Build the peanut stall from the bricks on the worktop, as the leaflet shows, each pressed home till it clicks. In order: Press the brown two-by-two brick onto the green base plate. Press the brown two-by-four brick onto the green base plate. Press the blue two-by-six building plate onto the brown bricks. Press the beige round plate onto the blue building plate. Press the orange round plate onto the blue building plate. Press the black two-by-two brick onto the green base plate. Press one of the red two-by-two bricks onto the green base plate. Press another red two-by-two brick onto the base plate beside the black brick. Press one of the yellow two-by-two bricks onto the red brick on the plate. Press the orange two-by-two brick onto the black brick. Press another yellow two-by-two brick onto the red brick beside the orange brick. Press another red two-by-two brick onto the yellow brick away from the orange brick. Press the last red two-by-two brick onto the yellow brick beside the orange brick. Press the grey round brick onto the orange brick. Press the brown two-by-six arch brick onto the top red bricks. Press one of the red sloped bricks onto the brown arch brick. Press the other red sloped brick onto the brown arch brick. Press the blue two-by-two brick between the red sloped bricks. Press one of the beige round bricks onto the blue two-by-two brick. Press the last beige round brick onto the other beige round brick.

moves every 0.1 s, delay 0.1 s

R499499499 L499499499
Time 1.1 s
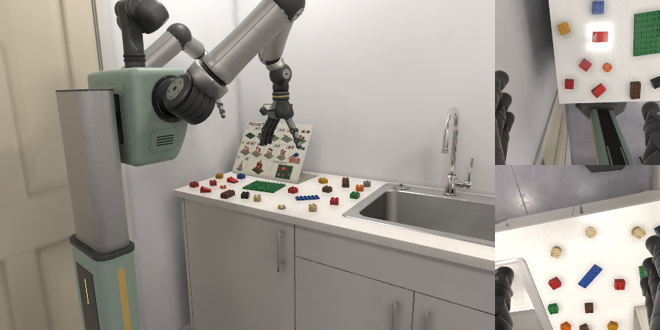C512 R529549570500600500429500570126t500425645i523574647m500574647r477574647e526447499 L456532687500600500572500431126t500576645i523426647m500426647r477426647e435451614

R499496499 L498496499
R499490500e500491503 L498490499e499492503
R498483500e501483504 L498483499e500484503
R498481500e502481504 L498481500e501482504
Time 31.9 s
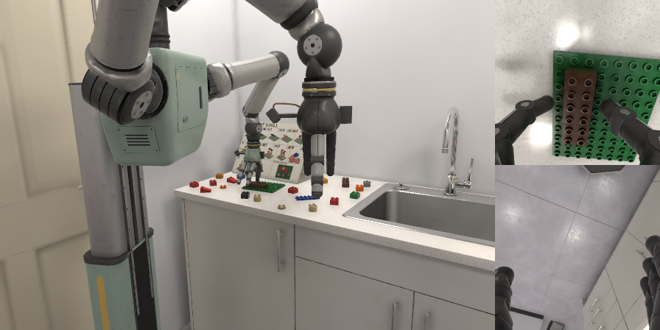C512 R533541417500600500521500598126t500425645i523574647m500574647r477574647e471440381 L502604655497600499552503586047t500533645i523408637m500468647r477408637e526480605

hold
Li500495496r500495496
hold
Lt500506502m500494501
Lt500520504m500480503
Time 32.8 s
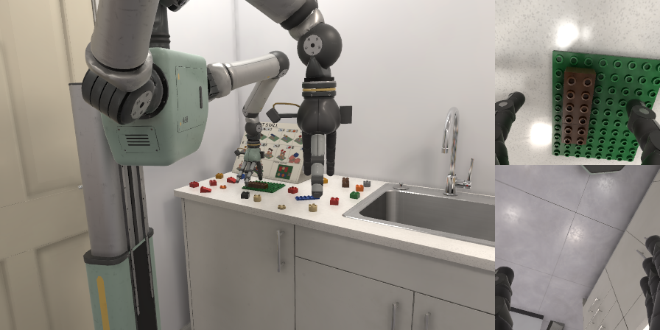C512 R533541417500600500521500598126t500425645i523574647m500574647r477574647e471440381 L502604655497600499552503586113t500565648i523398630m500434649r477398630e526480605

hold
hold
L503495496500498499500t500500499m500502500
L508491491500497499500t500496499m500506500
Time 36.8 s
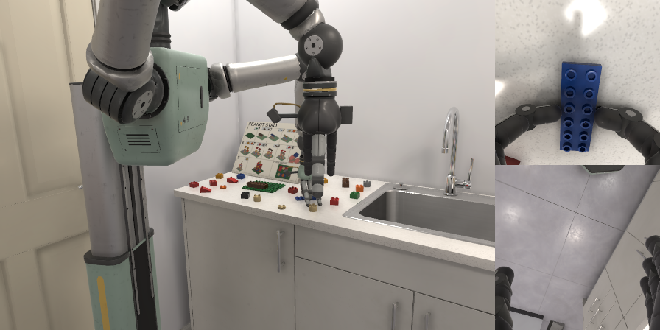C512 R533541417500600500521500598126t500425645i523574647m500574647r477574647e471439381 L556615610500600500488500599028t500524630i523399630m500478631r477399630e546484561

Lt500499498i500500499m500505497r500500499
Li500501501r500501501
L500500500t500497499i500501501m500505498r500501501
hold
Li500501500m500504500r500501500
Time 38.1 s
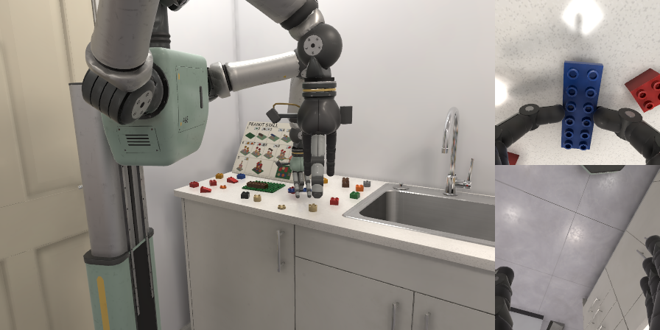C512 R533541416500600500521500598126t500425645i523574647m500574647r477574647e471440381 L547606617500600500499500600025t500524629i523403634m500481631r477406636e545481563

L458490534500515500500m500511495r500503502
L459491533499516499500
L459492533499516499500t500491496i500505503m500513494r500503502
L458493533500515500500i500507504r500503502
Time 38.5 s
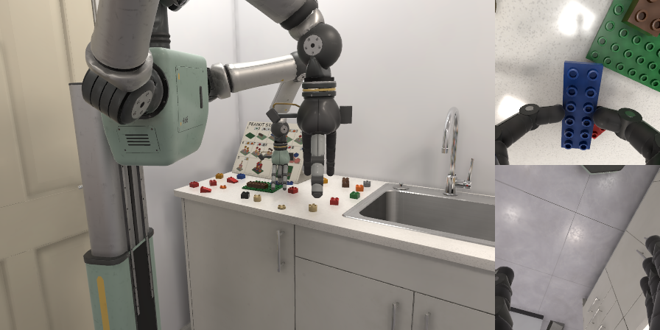C512 R533541417500600500521500598126t500425645i523574647m500574647r477574647e471440381 L530602632501600498522501597025t500523629i523405635m500481631r477409638e543484574

L458494533500515500500t500490496i500506504m500514493r500504502
L460496532500515500500t500490495i500505503m500515492r500504502
L461499531500515500500
L469504524500511500500t500489494i500504503m500517491r500502502
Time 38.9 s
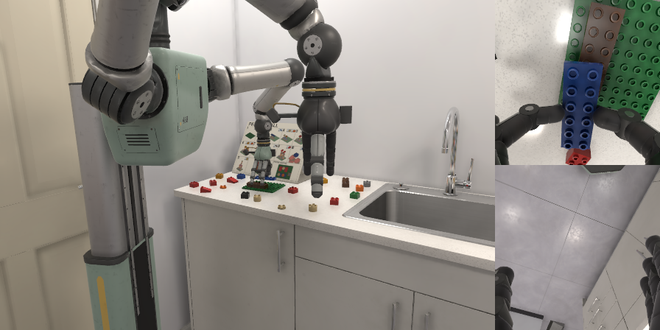C512 R533541417500600500521500598126t500425645i523574647m500574647r477574647e471440381 L512600647500600498544502590025t500523630i523412640m500481631r477414640e538488589

L480507515500507500500
L491506507t500488494i500504502m500518490r500503502
L497503501500501500500
Lt500487493i500503501m500520489r500503501
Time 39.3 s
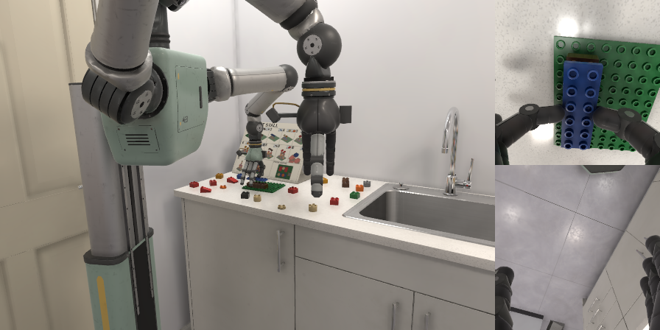C512 R533541417500600500521500598126t500425645i523574647m500574647r477574647e471440381 L505603653499600497552503585025t500523630i523417642m500481631r477416642e534493598

Li500503501r500504502
Lt500486493i500503502m500521488
hold
L499500499i500502501r500503501
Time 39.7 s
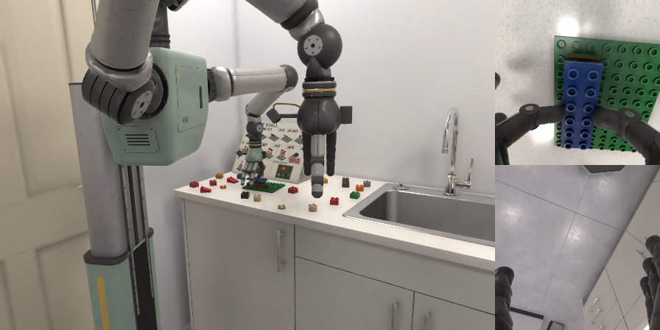C512 R533541417500600500521500598126t500425645i523574647m500574647r477574647e472440381 L505603653499600497552503585025t500523630i523420644m500481631r477420644e534493598

L499503499
L499505499
L499505499
L499503499
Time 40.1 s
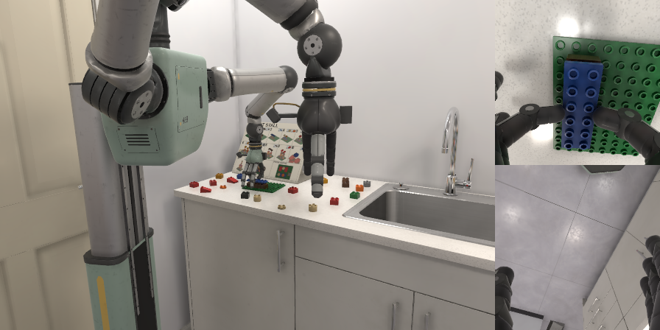C512 R533541417500600500521500598126t500425645i523574647m500574647r477574647e472440381 L505605652499600497552503585025t500523630i523422645m500481631r477422645e533494598

L499503499
L499503499
hold
hold
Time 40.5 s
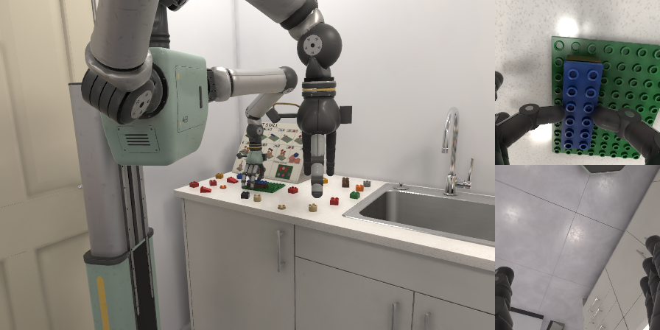C512 R533541416500600500521500598126t500425645i523574647m500574647r477574647e472440381 L505606653499600498552502585025t500523630i523422645m500481631r477422645e533495598

hold
L499508499t500483490i500501500m500525484
L499513499t500482489m500526483
L499515499t500482490m500527484
L499516499
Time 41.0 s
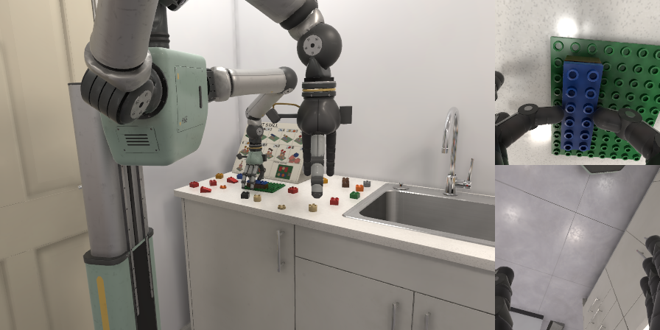C512 R533541416500600500521500598126t500425645i523574647m500574647r477574647e472440381 L505607653500600498552502585025t500524629i523423645m500481629r477422645e533495599

L499516499502500499500
L499515499503500498500
L500514499497500501500
L500513500490500505500
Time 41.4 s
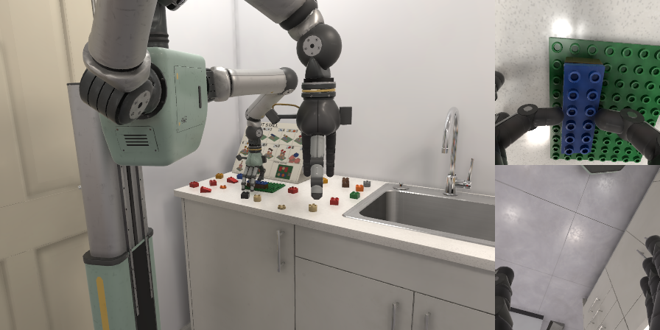C512 R533542416500600500521500598126t500425645i523574647m500574647r477574647e472440381 L505608653501600502552497585026t500524627i523423645m500480628r477422645e534496598

L499512500493500503500
L499510499500500499500t500482494
L499504498
L499498498501500499500
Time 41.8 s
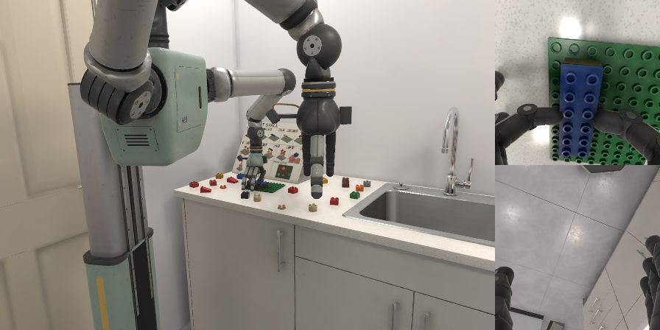C512 R533541416500600500521500598126t500425645i523574647m500574647r477574647e472440381 L505609653499600497552503585025t500523626i523423645m500480628r477422645e533497599

L499498499
L499499499
hold
hold
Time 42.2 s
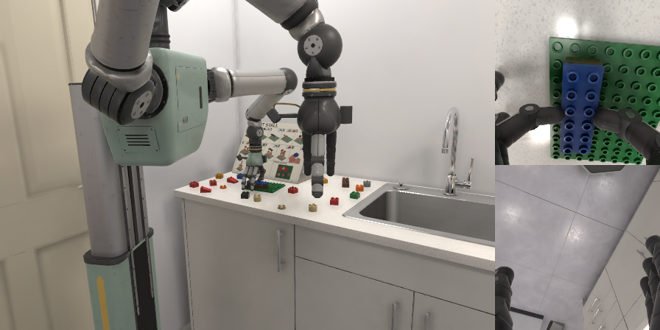C512 R533541417500600500521500598126t500425645i523574647m500574647r477574647e472440381 L505608653500600498552502585024t500523629i523423645m500481629r477422645e533496599

L499499499t500486493m500520489
Lt500495498m500508497
L499498499t500501500m500501500
L499497499m500500499
L499491500t500501500m500500499
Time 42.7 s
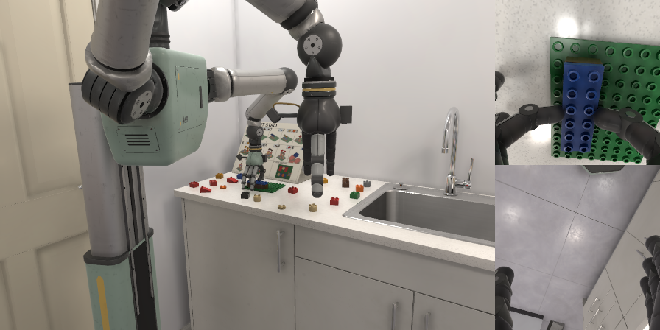C512 R533541417500600500521500598126t500425645i523574647m500574647r477574647e471440381 L505608652500600498552502585026t500524629i523423645m500481630r477422645e533496598

L499486500t500501500m500499500
L499489499t500503500i500493497m500496501r500493497
Lt500506500i500484492m500492501r500487493
Lt500506500m500492500r500486492
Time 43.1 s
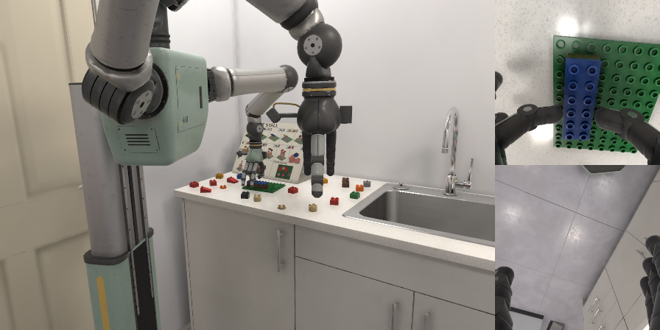C512 R533541417500600500521500598126t500425645i523574647m500574647r477574647e472440381 L505604653499600498552502585029t500526629i523419643m500479630r477419643e534493598

Li500485490m500494500r500487491
Li500489492r500489492
Li500492493r500492494
L498499499501500500500t500492500i500495496m500504500r500493495
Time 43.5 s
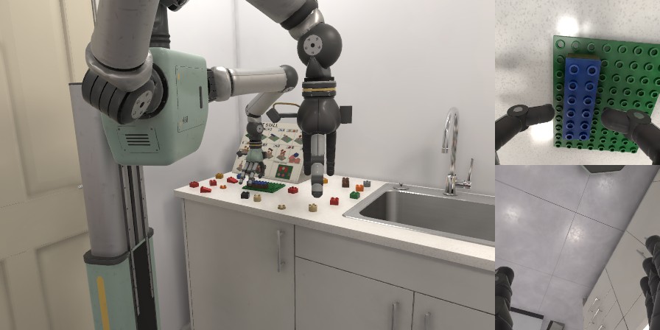C512 R533541417500600500521500598126t500425645i523574647m500574647r477574647e472440381 L505604653499600497552502585041t500531628i523401632m500472630r477403633e534493598

L499498498502500499500t500493500m500505500
L499498497502500499500
L499498498m500505500
L499499499501500500500m500505500
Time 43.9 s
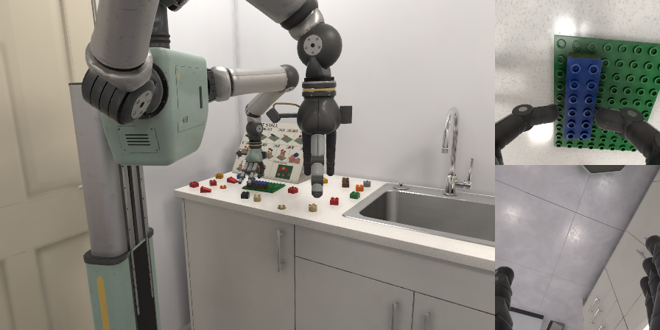C512 R533541417500600500521500598126t500425645i523574647m500574647r477574647e472440381 L505604652500600500552500585031t500525628i523397629m500476630r477398629e534493597

Lt500498500m500505500
Lt500497500m500505500
Lt500497500m500505500
Lt500496500m500505500
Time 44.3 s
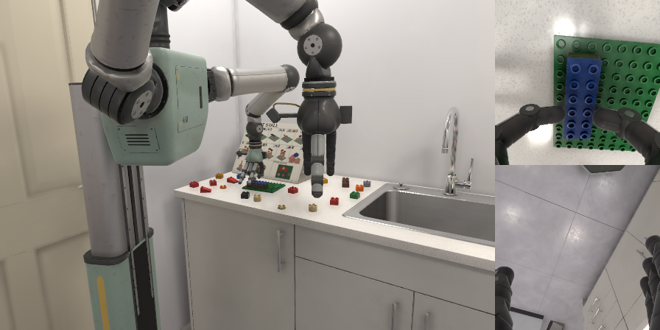C512 R533541417500600500521500598126t500425645i523574647m500574647r477574647e472440381 L505604652500600500552500585023t500523629i523397629m500482630r477398629e535493596

L499500499t500496500m500505500
Lt500496500m500505500
L499501499t500496500m500505500
L499501499t500496500m500505500
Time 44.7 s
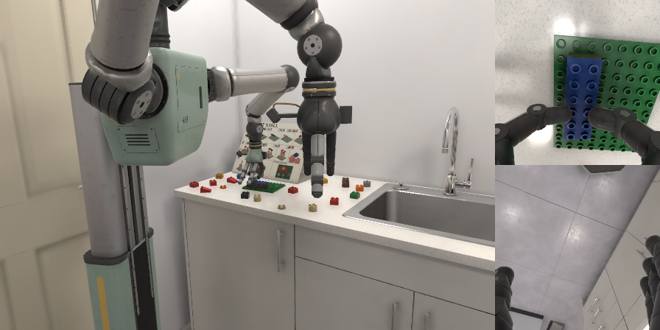C512 R533541417500600500521500598126t500425645i523574647m500574647r477574647e472440381 L505604652500600500552500585013t500519629i523397629m500488630r477398629e535493596

L499502500t500496500m500505500
L499505500t500495499m500505500
L499510499t500495499m500505500
L498512499t500496500
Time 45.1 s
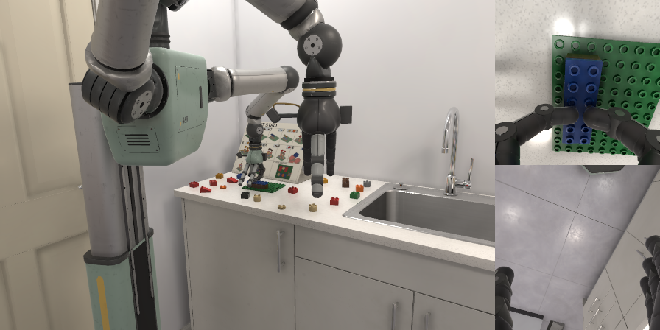C512 R533541417500600500521500598126t500425645i523574647m500574647r477574647e472440381 L506606652500600500552500585002t500514628i523397629m500494629r477398629e534494597

L499515500t500497501
L499515501t500498502
hold
L500507501m500500504
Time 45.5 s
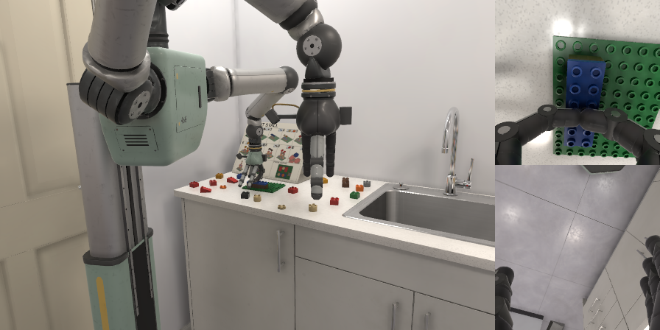C512 R532541415500600500521500598126t500425645i523574647m500574647r477574647e472440381 L505606652500600501552499585000t500510626i523397629m500496627r477398629e534495597

L500494501
L499489500t500498503
L498491500t500496501
Lt500497498m500505497
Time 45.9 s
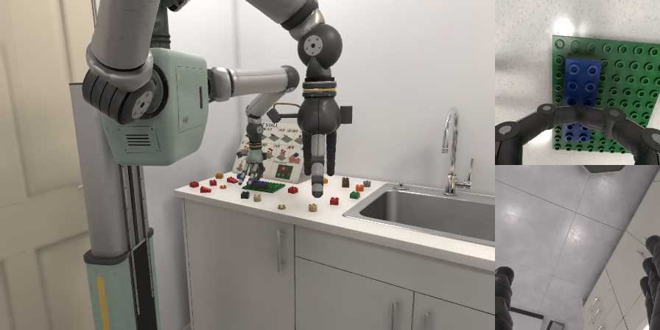C512 R533541417500600500521500598126t500425645i523574647m500574647r477574647e472440381 L505604653500600500552500585000t500510629i523397629m500495631r477398629e535494596

Lt500491494i500503502m500515490r500504503
Lt500486489i500506505m500523481r500506505
Lt500485488i500506505m500524480r500506505
Lt500485489i500506505m500523481r500506505
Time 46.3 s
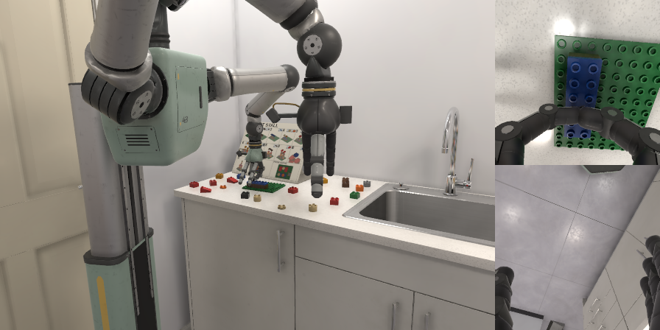C512 R533541416500600500521500598126t500425645i523574647m500574647r477574647e471440381 L505603652500600500552500585000t500508628i523401633m500497630r477402633e535493596

L500500500t500489492i500506505m500518486r500506505
Lt500493495i500507505m500512491r500507505
Lt500497497i500507505m500506495r500507504
Lt500502499i500507504m500500499r500507504
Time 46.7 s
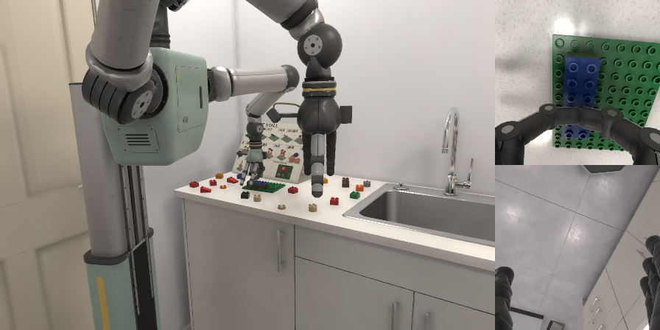C512 R533541417500600500521500598126t500425645i523574647m500574647r477574647e472440381 L506604652500600500552500585000t500508628i523409638m500497630r477409639e535493596

Lt500502500i500504502m500499500r500505503
L500498497t500502500i500499499
L503493487500502500500t500506501i500494496m500493501r500497498
L507488475500505500500t500515502i500488492m500481502r500489493
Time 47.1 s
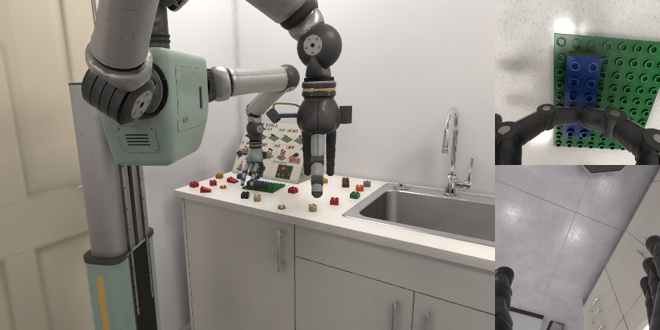C512 R533541417500600500521500598126t500425645i523574647m500574647r477574647e471440381 L506603651500600500552500585000t500511628i523413641m500495630r477415642e535493596

L512490461500508500500t500521502i500488491m500475501r500488491e516487466
L515495451500509500500t500518500i500490492m500479500r500489492e518490457
L517499447500510500500m500488499r500495496
L516502448500510500500t500505499m500496499r500495496
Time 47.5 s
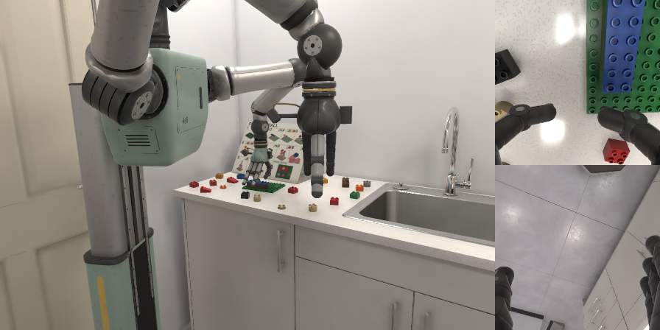C512 R533541417500600500521500598126t500425645i523574647m500574647r477574647e471440381 L512600634500600500562500578041t500530629i523401633m500471631r477404635e541489582

L516504448500510500500i500496496r500496496
L516505448500510500500r500496497
L516505448500510500500t500500501
L516505447500510500500i500497498
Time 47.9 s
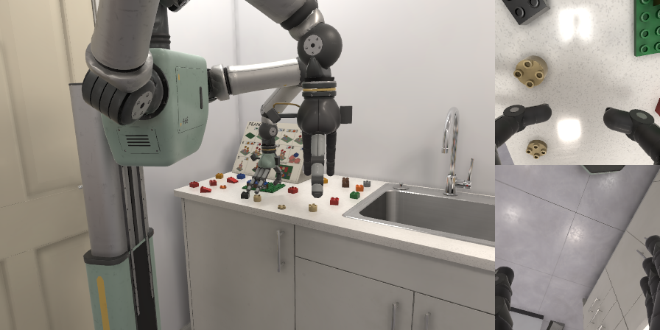C512 R533541417500600500521500598126t500425645i523574647m500574647r477574647e471440381 L520602611500600501574499568046t500533628i523400632m500469630r477400631e546488560

L517505447499510500500t500499500m500501500
L516505449499510500500t500499500i500497497
L512503460500508500500
L508502472500505500500i500499499e493496470
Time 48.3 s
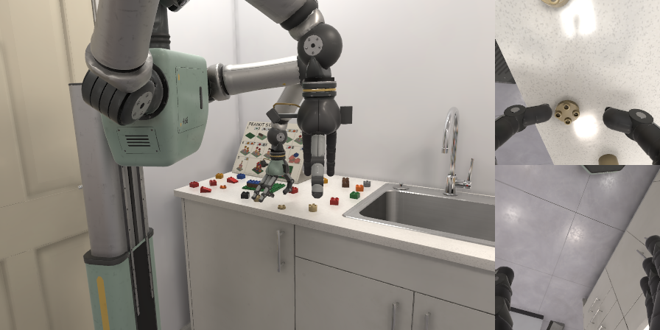C512 R533541416500600500521500598126t500425645i523574647m500574647r477574647e471440381 L527605589500600500583500556045t500532629i523398629m500470630r477398629e545487536

L504501486
hold
hold
hold
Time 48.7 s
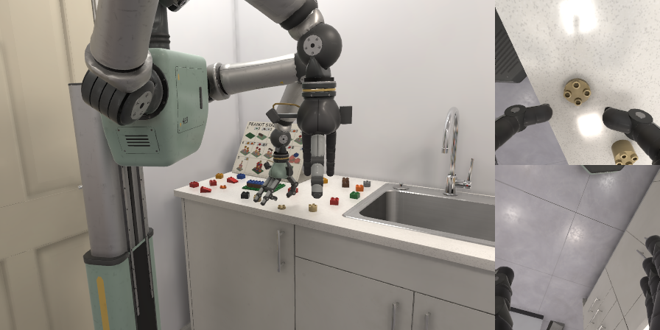C512 R533541416500600500521500598126t500425645i523574647m500574647r477574647e471440381 L529605583500600500584500554044t500532629i523397629m500470630r477397629e543486528

L499500501500501500500
hold
L499499500500504500500
L499499500500510500500
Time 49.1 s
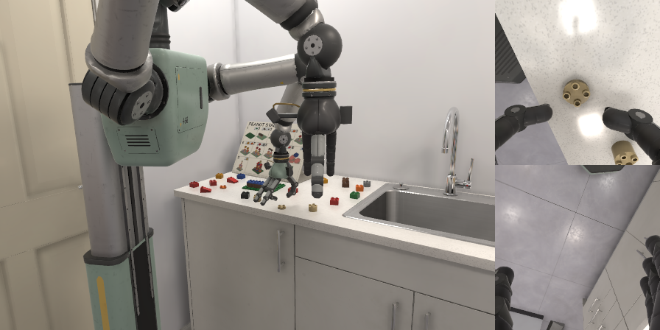C512 R533541416500600500521500598126t500425645i523574647m500574647r477574647e471440381 L529605584500600500585500553044t500532629i523397629m500470630r477397629e543486528

L498499500500517500500
L498499500500522500500
L498499501500525499500
L498500501500526499500
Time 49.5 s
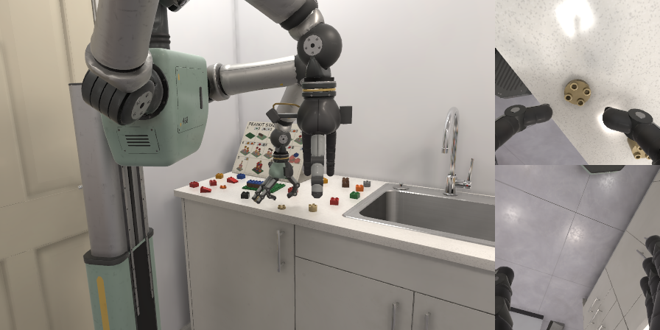C512 R533541416500600500521500598126t500425645i523574647m500574647r477574647e471440381 L528605584500600500596500527044t500532629i523397629m500470630r477397629e543488527

L497500500500522500500
L498500500500517500500
L499499500500510500500
L499499501500504500500
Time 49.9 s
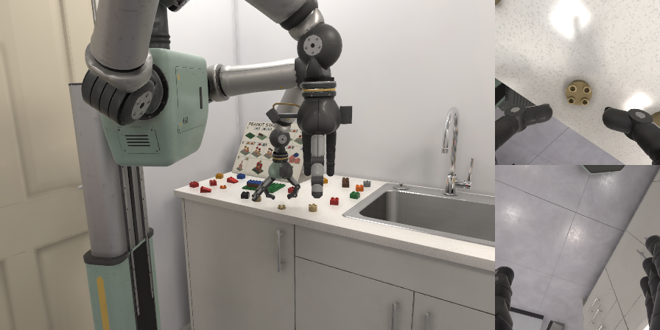C512 R533541416500600500521500598126t500425645i523574647m500574647r477574647e471440381 L528605584500600500600500498044t500532629i523397629m500470630r477397629e543490526

hold
hold
hold
L499512500t500495500m500503500e501507502
L499523500t500493500m500505500
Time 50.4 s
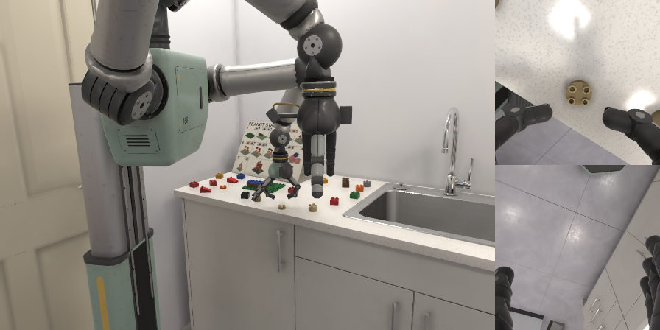C512 R533541416500600500521500598126t500425645i523574647m500574647r477574647e471440381 L528605584500600500600500496044t500532629i523397629m500470630r477397629e543490526

L499523501t500494500
L499515501t500496500m500505500
L499508500t500497500m500505500
L499503500m500505500
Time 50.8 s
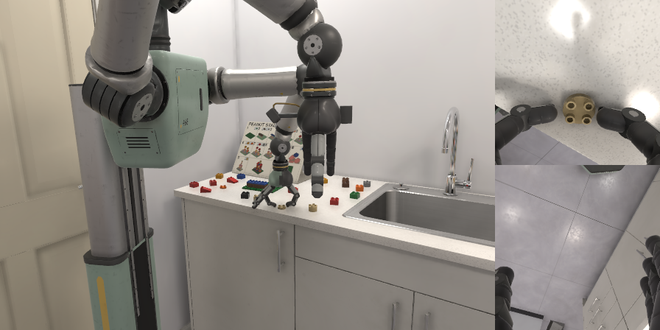C512 R533541416500600500521500598126t500425645i523574647m500574647r477574647e471440381 L528614584500600500600500496034t500526629i523397629m500475630r477397629e544497527

Lt500498500m500505500
Lt500502500m500500501
Lt500497498i500502502m500507497r500502502
Lt500492496i500506505m500513493r500506505
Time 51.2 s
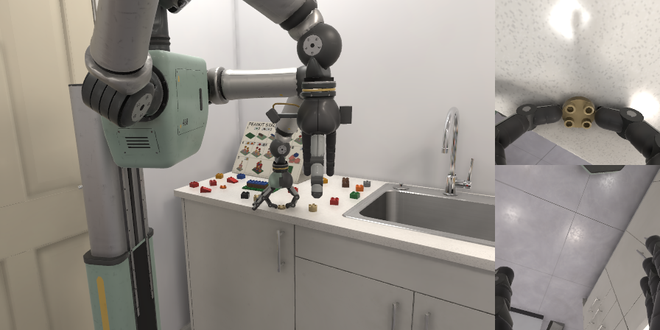C512 R533541416500600500521500598126t500425645i523574647m500574647r477574647e471440381 L528615584500600500600500496028t500525629i523397629m500479631r477397629e544497527

Lt500488494m500518490
Lt500490496i500506505m500515493r500506505
L499499500t500488495i500506505m500517492r500506505
L500496500t500487494i500506505m500518491r500506505
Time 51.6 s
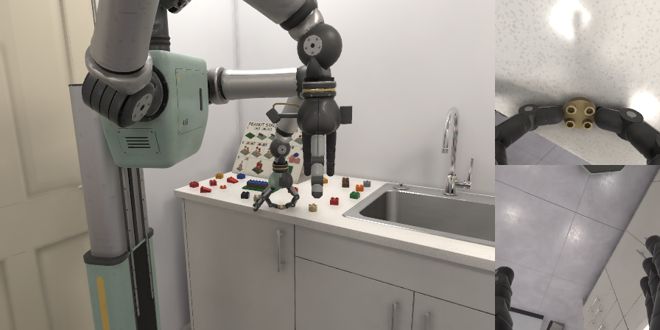C512 R533541416500600500521500598126t500425645i523574647m500574647r477574647e471440381 L528615584500600500600500496026t500524628i523400631m500481629r477403634e544497527

L499491501t500486494i500506505m500519491r500507505
L497482507500497499500i500506505m500519490r500504503
L493474515500494500500i500507505
L487474528499488500500
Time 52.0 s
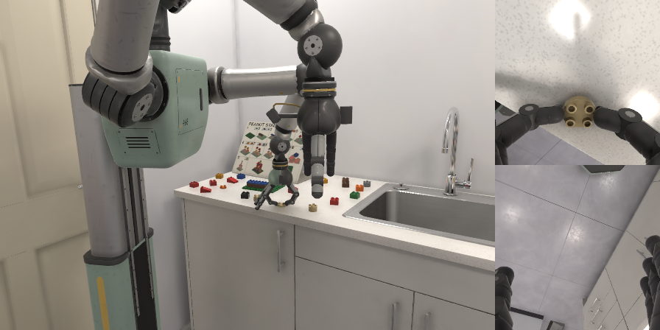C512 R533541416500600500521500598126t500425645i523574647m500574647r477574647e471440381 L528611585500600500600500498025t500523629i523406636m500481630r477410639e544494528

L482478541499483500500
L480486548499480501500
L479491551500479501500i500502501r500501501
L479495551500479501500
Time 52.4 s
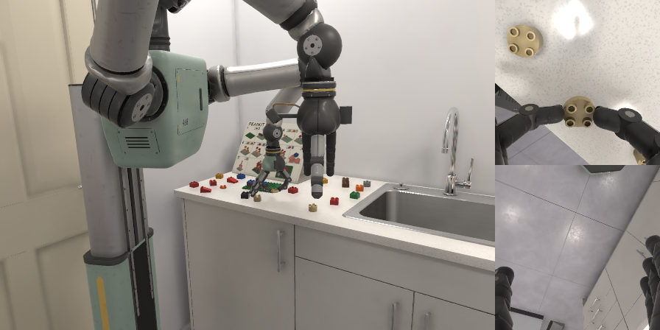C512 R533541416500600500521500598126t500425645i523574647m500574647r477574647e471440381 L521601600500600500598501521025t500523629i523411640m500481630r477410640e546489545

L479497550500479500500i500502501e495500556
L479499550500479500500i500503502e491500556
L478499550500479500500
L479499549500479501500
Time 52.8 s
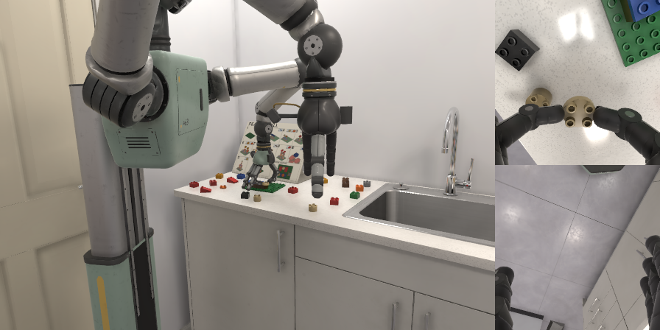C512 R533541417500600500521500598126t500425645i523574647m500574647r477574647e471441381 L512600623499600499586501550025t500523629i523414642m500481630r477412640e545489570

L479500549500479501500
L478501550500479500500i500499499
L479502548500480500500
L484502537500484500500
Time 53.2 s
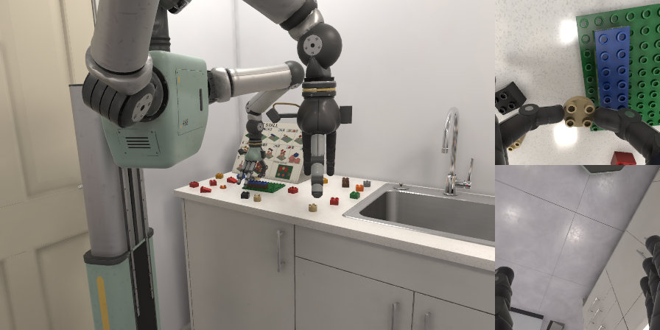C512 R533541417500600500521500598126t500425645i523574647m500574647r477574647e471441381 L504601644498600498566503575025t500523629i523416643m500481630r477412640e537491592

L488502526501489500500i500502501
L494502512501495500500
L498502503
Li500502501
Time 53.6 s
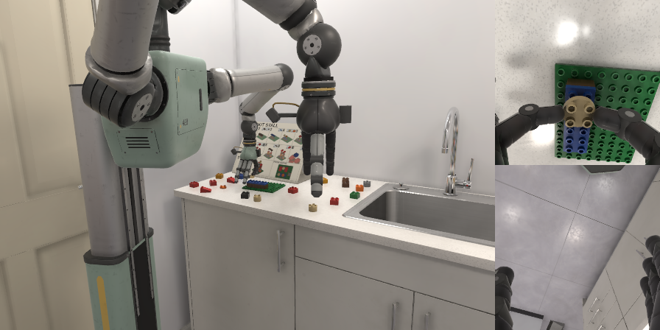C512 R533541417500600500521500598126t500425645i523574647m500574647r477574647e471441381 L499602657498600498552503585025t500523629i523416643m500481630r477412640e530492603

hold
hold
Lt500487492i500502501
hold
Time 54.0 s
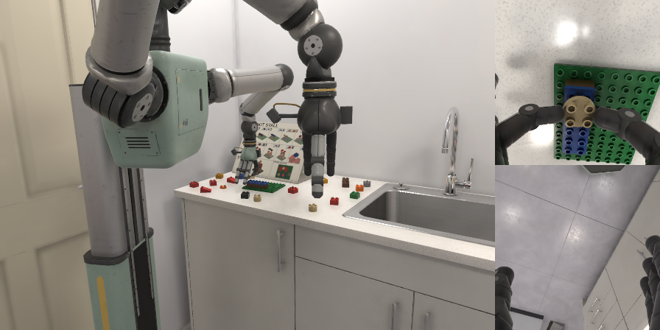C512 R533541417500600500521500598126t500425645i523574647m500574647r477574647e471441381 L499603657498600498552502585025t500523629i523418643m500481630r477412640e530492603

hold
L499498498
L499498498500499500500
hold
